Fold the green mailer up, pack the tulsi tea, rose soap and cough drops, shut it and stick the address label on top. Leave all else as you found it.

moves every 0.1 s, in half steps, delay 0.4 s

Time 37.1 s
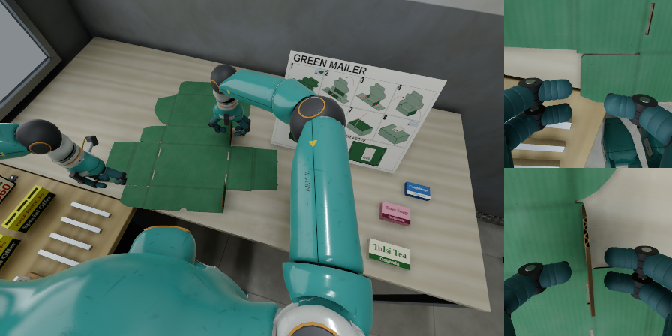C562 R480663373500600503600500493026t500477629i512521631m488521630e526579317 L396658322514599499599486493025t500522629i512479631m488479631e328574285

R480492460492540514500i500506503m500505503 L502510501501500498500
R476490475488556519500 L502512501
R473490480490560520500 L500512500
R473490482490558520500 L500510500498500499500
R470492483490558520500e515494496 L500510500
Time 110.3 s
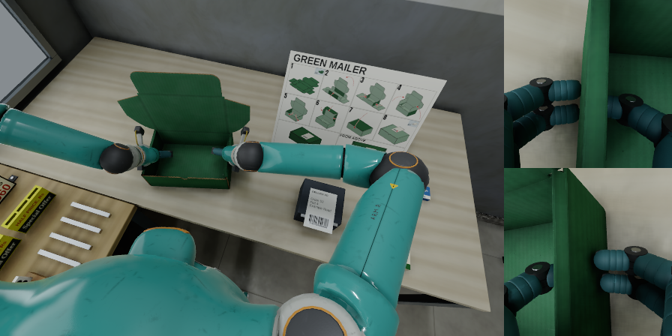C562 R479666352471582549594535497015t500483629i512513627m488517628e564594301 L419671356506582556600496496007t500511628i512487630m488487630e360573317

R499518502495500484500t500504500i500497499
Rt500505499i500495498m500495499
hold
hold
Rt500505500
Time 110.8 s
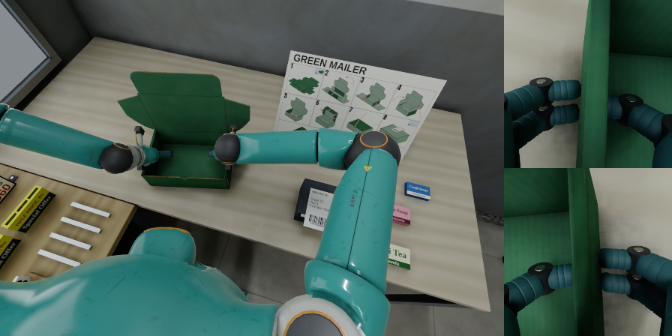C562 R479669352493590543599509496013t500486626i512515629m488516629e552591309 L419671356506583556600496496007t500511628i512487630m488487630e360573317

Rt500509497i500491496m500492497
R502510501499498502500t500515492i500486492m500486493
R502510501499498504500t500515491i500485492
R499510502499500504500t500515491i500485492m500486493
R497506500500500510500t500515492i500486493m500487494
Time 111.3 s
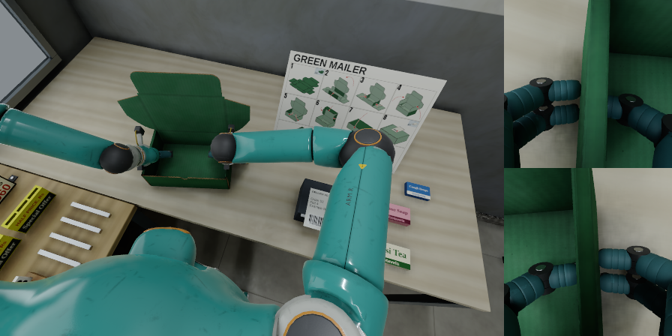C562 R480669352495590543600507496012t500486627i512515629m488516629e550591310 L419671356506582556600496496007t500511628i512487630m488487630e360573317

R497504500501500516500
R499504502498500519500i500486493m500487494
R499504502498500519500
R499504502500502520500
R499504502500502523500
